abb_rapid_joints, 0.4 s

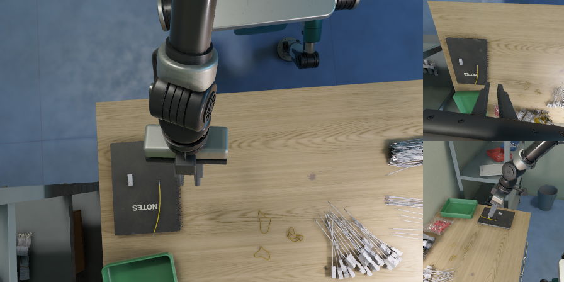R joints 25 50 4 89 5 20 -19, 638 -228 147, 38 -6 -92, 15 99 -1, 20. Torso joints 203. Camera 637 -187 918, -8 1 -100, 12 99 0
MoveAbsJ [25.3,49.9,4.5,88.8,4.8,19.6,-19.0], vmax, fine, tool0;
g_MoveTo 19.9;
Set_torso [202.8];

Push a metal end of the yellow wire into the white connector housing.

MoveAbsJ [33.9,64.2,10.7,77.5,5.0,8.6,-24.5], vmax, fine, tool0;
